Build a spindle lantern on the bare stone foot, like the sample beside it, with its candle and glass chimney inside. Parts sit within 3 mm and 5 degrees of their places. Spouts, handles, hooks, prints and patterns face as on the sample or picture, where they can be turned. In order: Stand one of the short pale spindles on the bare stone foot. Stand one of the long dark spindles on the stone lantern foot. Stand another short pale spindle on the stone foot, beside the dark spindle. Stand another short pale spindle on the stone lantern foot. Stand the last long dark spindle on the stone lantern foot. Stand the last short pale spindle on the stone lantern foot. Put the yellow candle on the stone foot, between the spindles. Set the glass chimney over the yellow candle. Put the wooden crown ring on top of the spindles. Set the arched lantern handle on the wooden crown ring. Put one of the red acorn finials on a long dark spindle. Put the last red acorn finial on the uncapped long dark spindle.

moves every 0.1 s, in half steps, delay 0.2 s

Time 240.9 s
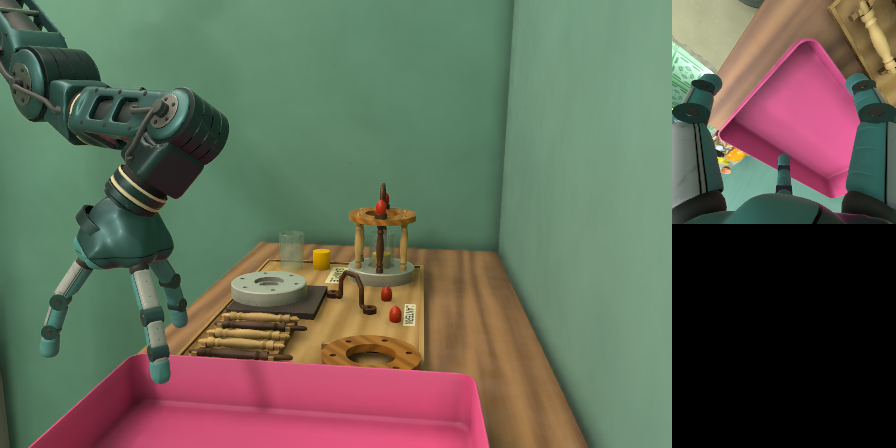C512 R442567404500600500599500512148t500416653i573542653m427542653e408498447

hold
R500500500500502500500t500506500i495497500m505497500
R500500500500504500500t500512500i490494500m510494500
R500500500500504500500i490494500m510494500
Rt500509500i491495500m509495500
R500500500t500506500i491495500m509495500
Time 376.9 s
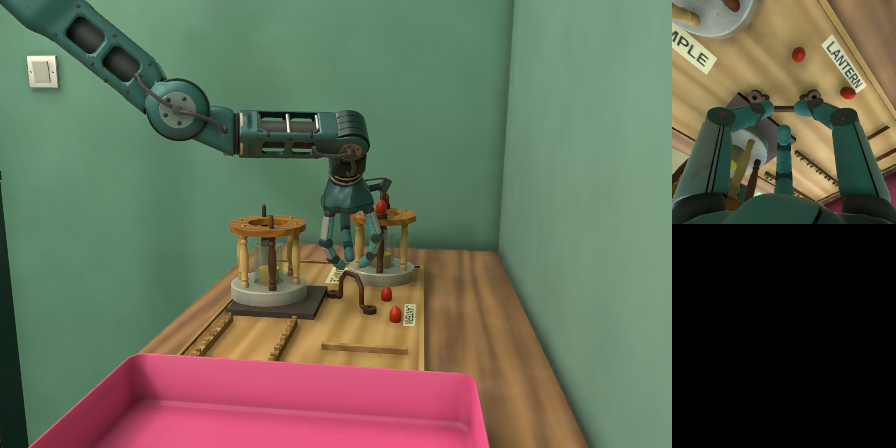C512 R505574516508599506512505401029t500477652i520512653m480511653e438507483

R502512501
R504524501502500501500
R504526501
R504522501
R500514500
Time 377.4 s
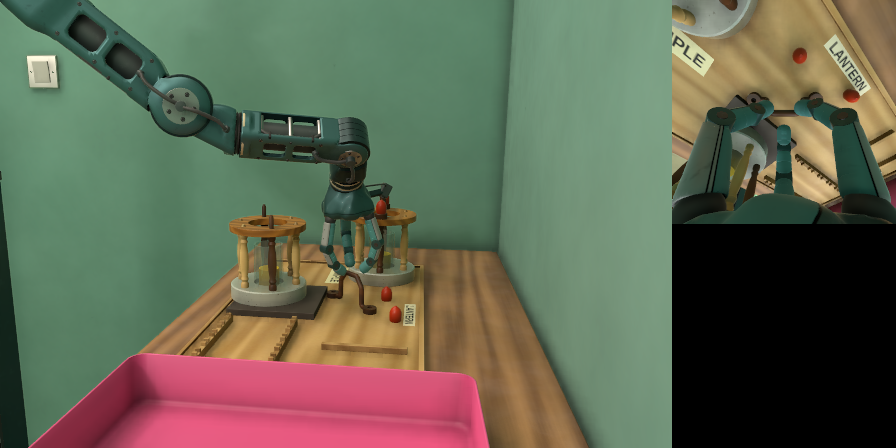C512 R505578516508599507512506401029t500477652i520512653m480511653e440504484

R500504500
hold
Rt500503500i497498500m503498500
Rt500505500i495497500m505497500
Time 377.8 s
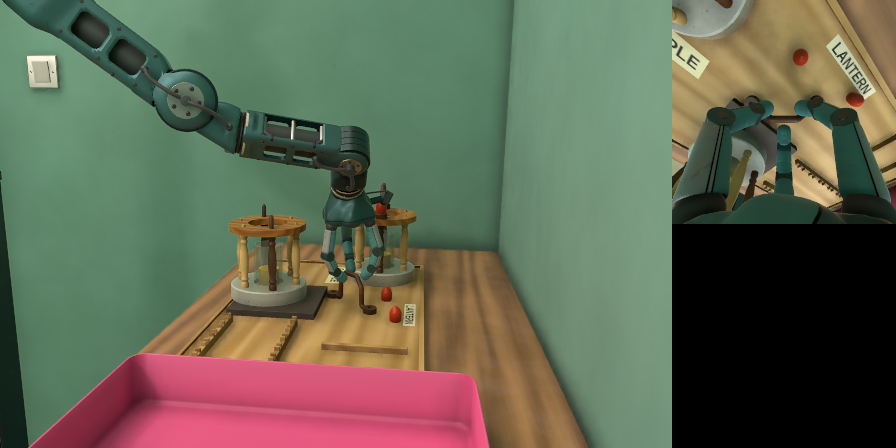C512 R506579516508599507512506401029t500477652i520512653m480511653e441503484

Rt500505500
Rt500505500i495497500m505497500
Rt500505500i495497500m505497500
Rt500505500i495497500m505497500
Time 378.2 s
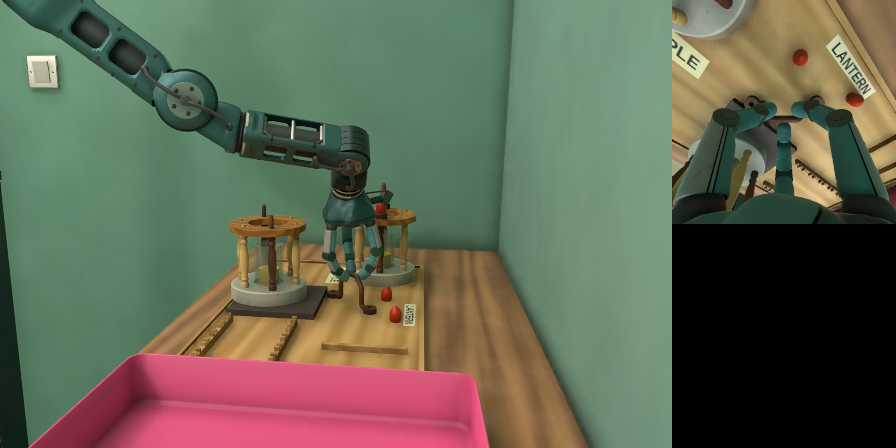C512 R506579516508599507512506401019t500482652i515509653m485509653e441503484

Rt500503500i494497500m501499500
Rt500503498i495497497m505497497
Rt500506496i491495494m510494494
Rt500509495i488493492m514492492
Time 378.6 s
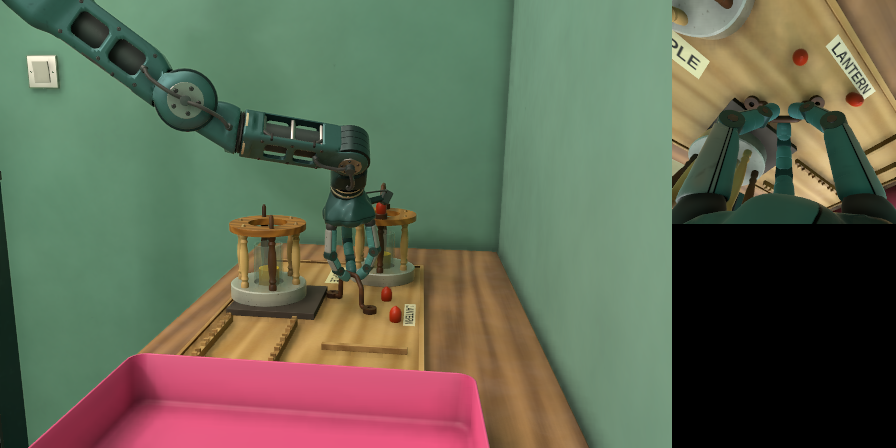C512 R505579516508599507512506401013t500485653i512507654m486508654e441503484

hold
hold
R500484500
R502464501500502500500
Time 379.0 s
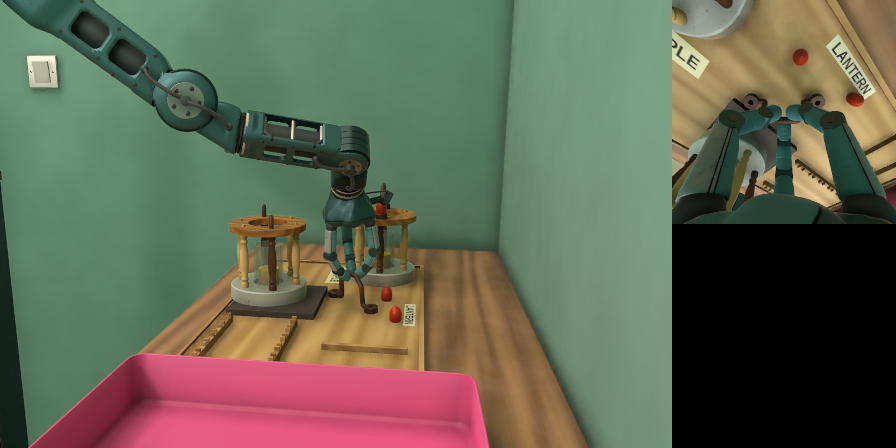C512 R505579516508599507512506401009t500488651i510506652m487508653e441503484

R503440503500506500500
R501420504500510500500
R492406506500514500500
R482402506500516500500
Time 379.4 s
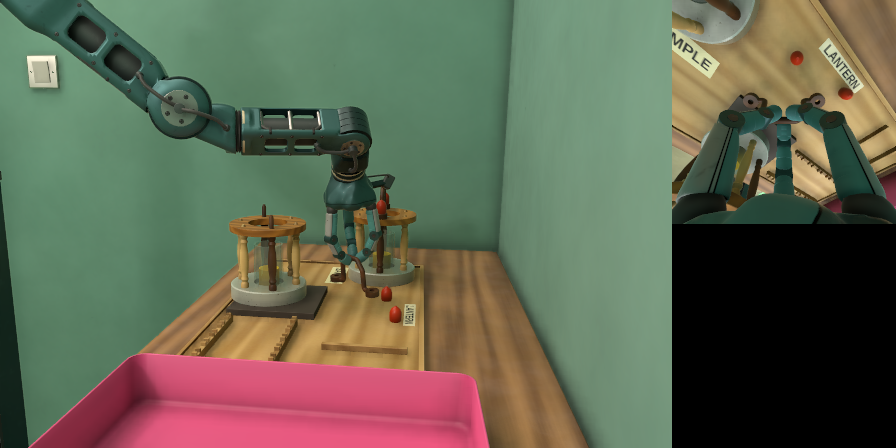C512 R506567517509599506508506400009t500488651i510506652m487508653e438507484

R467402506500516500500
R454410509499516502500
R440418509499516502500
R428428508500518500500
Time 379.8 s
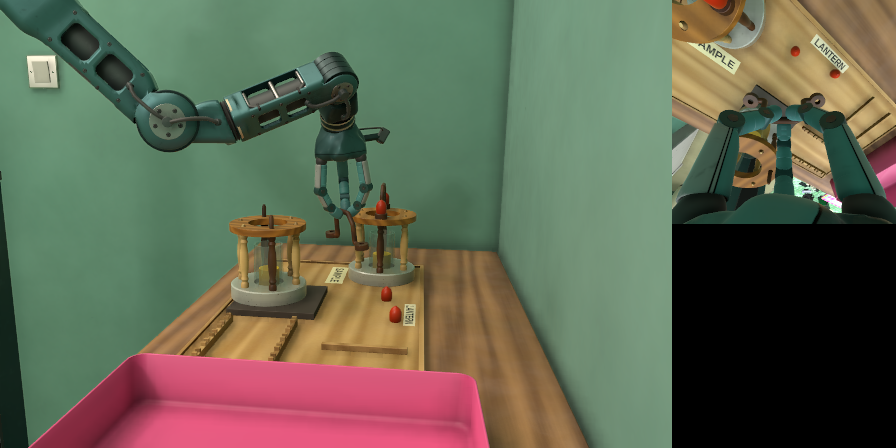C512 R499546518509599505496506400009t500488651i510506652m487508653e432512484

R417440507500518500500
R412454506499518502500
R412470506499518502500
R416486505499516502500
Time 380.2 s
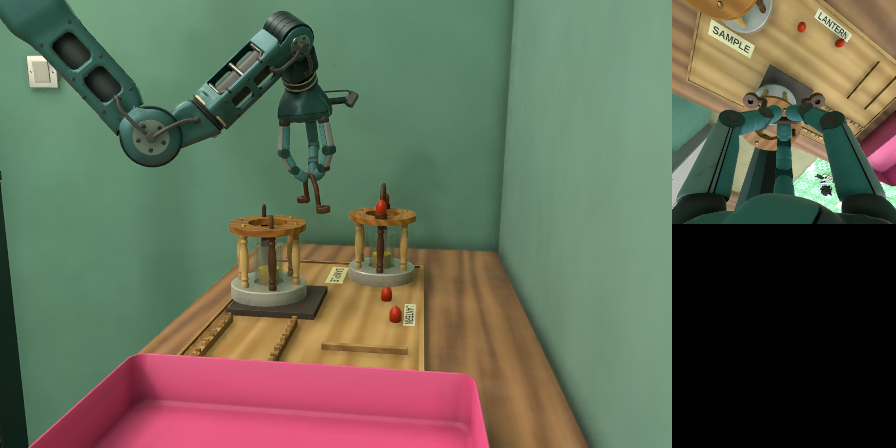C512 R482533520510599504482506402009t500488651i510506652m487508653e424518486

R439502503499512502500
R465512499499508502500
R486512498
R498506499500502500500
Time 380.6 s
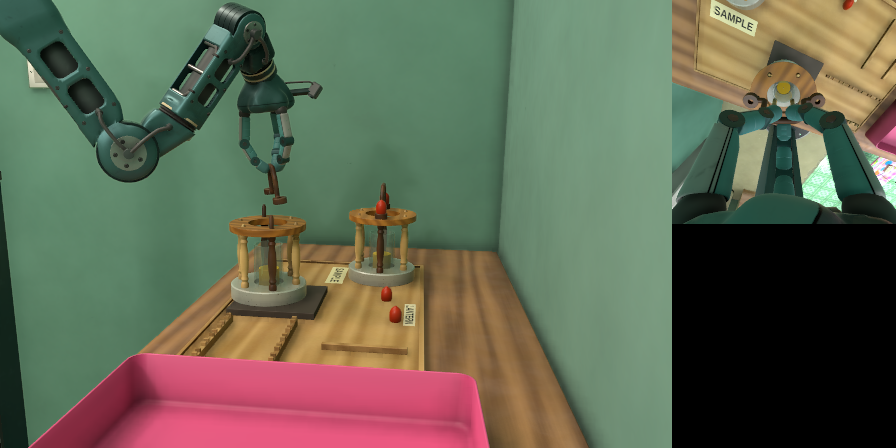C512 R468532521510599503473506404009t500488651i510506652m487508653e415524486

hold
hold
hold
hold
hold
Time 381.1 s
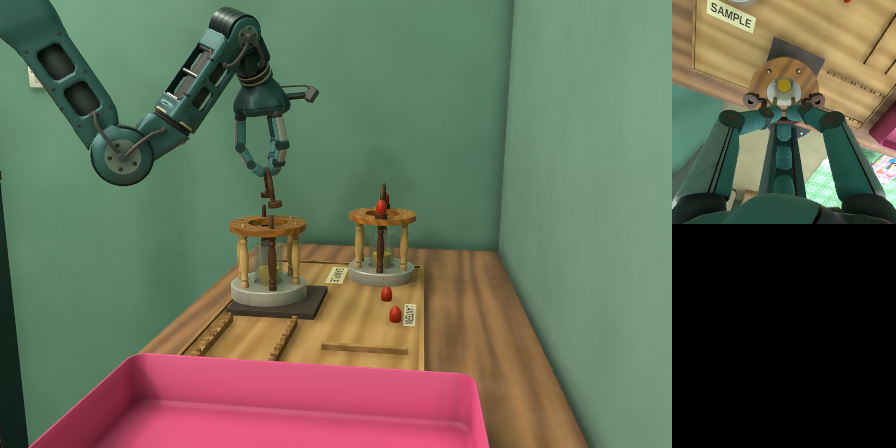C512 R468533521510599503472506404009t500488651i510506652m487508653e414524486

R500504500500500506500
R500508500499500510500
R502512501496498514500
R502514501496498514500
R502516501497500510500
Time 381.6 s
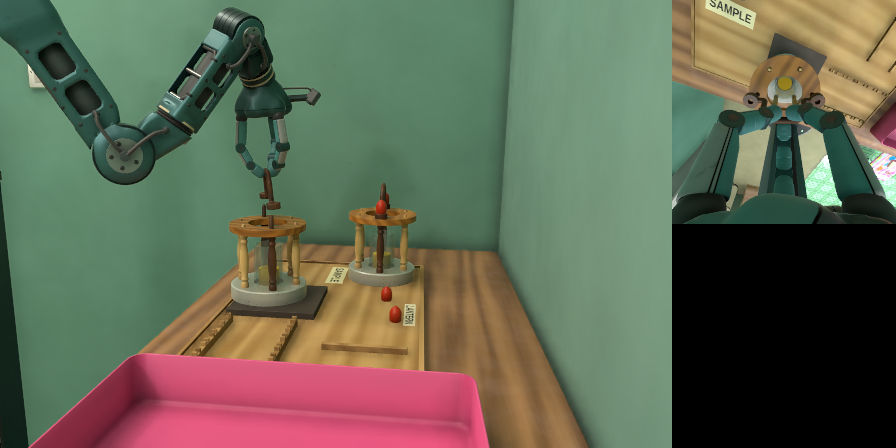C512 R468534521505600503472504404009t500488651i510506652m487508653e416523486

R500518500
R500518500
R498518499
R500518500
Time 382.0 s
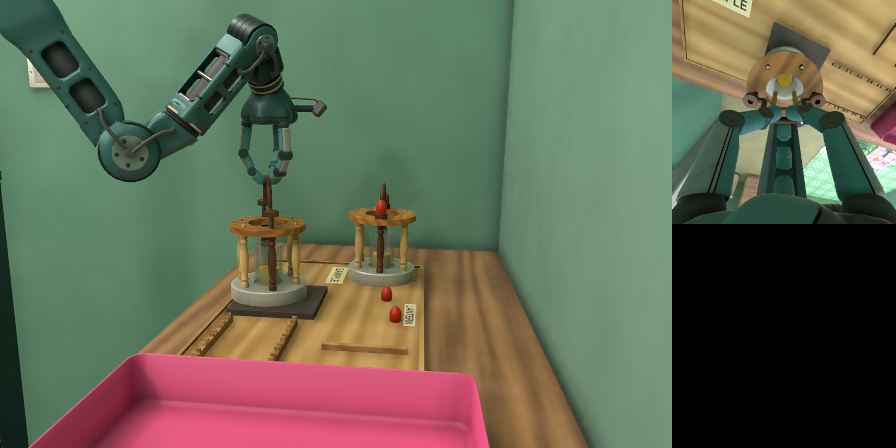C512 R468538521499600501472501404009t500488651i510506651m487508653e416523486

R500520500
R499522502
R499522504
R499526504
